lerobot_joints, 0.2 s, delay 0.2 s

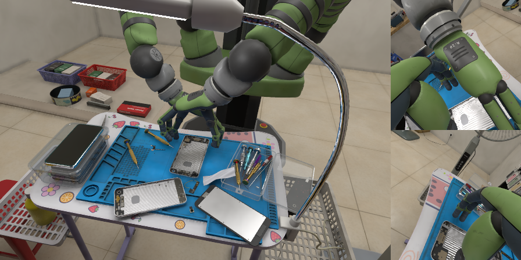R joints 2 41 12 102 20 38 -102, 584 -60 24, 0 6 -100, -4 100 6, 96, tips 15 -14 143, 24 97 144, 6 97 144. L joints -13 49 7 83 15 43 -81, 649 -48 76, 0 0 -100, -3 100 0, 104, tips 15 19 143, 23 -100 144, 6 -100 144. Torso joints 282. Camera 1110 80 477, -76 -20 -61, -28 96 3
{"right_j1.pos": 2.4, "right_j2.pos": 41.4, "right_j3.pos": 11.8, "right_j4.pos": 102.2, "right_j5.pos": 20.4, "right_j6.pos": 37.8, "right_j7.pos": -102.0, "right_grip.pos": 81, "right_thumb_x.pos": 14.9, "right_thumb_y.pos": -14.3, "right_thumb_z.pos": 142.6, "right_index_x.pos": 24.1, "right_index_y.pos": 96.6, "right_index_z.pos": 144.1, "right_middle_x.pos": 6.2, "right_middle_y.pos": 96.5, "right_middle_z.pos": 143.8, "left_j1.pos": -13.3, "left_j2.pos": 48.9, "left_j3.pos": 7.2, "left_j4.pos": 82.8, "left_j5.pos": 15.0, "left_j6.pos": 43.1, "left_j7.pos": -81.1, "left_grip.pos": 88, "left_thumb_x.pos": 15.1, "left_thumb_y.pos": 18.8, "left_thumb_z.pos": 142.9, "left_index_x.pos": 23.1, "left_index_y.pos": -100.2, "left_index_z.pos": 143.7, "left_middle_x.pos": 6.0, "left_middle_y.pos": -100.0, "left_middle_z.pos": 143.7, "t1.pos": 282.0}

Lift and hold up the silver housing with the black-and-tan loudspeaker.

{"right_j1.pos": 2.7, "right_j2.pos": 42.0, "right_j3.pos": 12.0, "right_j4.pos": 102.2, "right_j5.pos": 20.3, "right_j6.pos": 37.4, "right_j7.pos": -102.4, "right_grip.pos": 81, "right_thumb_x.pos": 14.8, "right_thumb_y.pos": -14.2, "right_thumb_z.pos": 142.7, "right_index_x.pos": 24.1, "right_index_y.pos": 96.8, "right_index_z.pos": 144.1, "right_middle_x.pos": 6.1, "right_middle_y.pos": 96.9, "right_middle_z.pos": 143.8, "left_j1.pos": -13.3, "left_j2.pos": 48.9, "left_j3.pos": 7.2, "left_j4.pos": 82.8, "left_j5.pos": 15.0, "left_j6.pos": 43.1, "left_j7.pos": -81.1, "left_grip.pos": 88, "left_thumb_x.pos": 15.0, "left_thumb_y.pos": 18.2, "left_thumb_z.pos": 142.4, "left_index_x.pos": 23.1, "left_index_y.pos": -100.5, "left_index_z.pos": 143.6, "left_middle_x.pos": 6.0, "left_middle_y.pos": -99.7, "left_middle_z.pos": 143.5, "t1.pos": 282.0}
